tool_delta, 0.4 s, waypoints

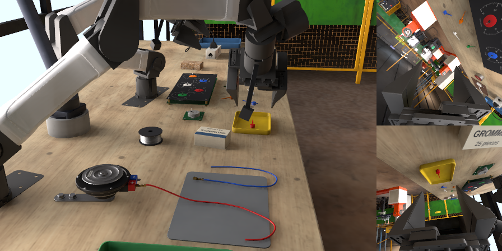R 147 291 831, 10 74 67, -99 -1 16, 75. L 36 202 1117, 90 43 -1, -28 61 74, 75. Camera 369, 0 38 92, 100 1 0

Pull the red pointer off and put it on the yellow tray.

done
